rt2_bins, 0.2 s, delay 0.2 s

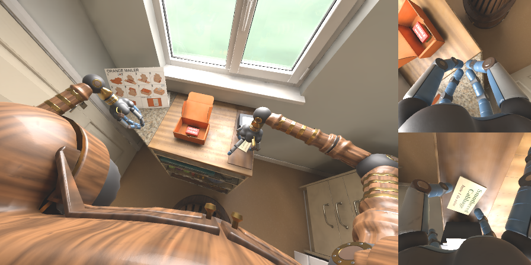R 597 -147 33, 0 0 -100, 62 79 0, 84, tips 0 -52 179, 146 0 157, 0 51 179, -146 0 158. L 446 499 180, 0 -42 -91, -100 -8 4, 15, tips 0 18 179, 17 0 179, 0 -17 179, -17 0 179. Base. Camera 102 23 816, 52 16 -84, 30 -96 0

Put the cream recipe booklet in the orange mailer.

0 128 128 127 128 128 128 148 128 130 128 128 128 128 128 127 128 128 128 128 128 128 128 128 128 128 235 128 128 128 128 128 128 128 128 128 128 128 128 128 128 128
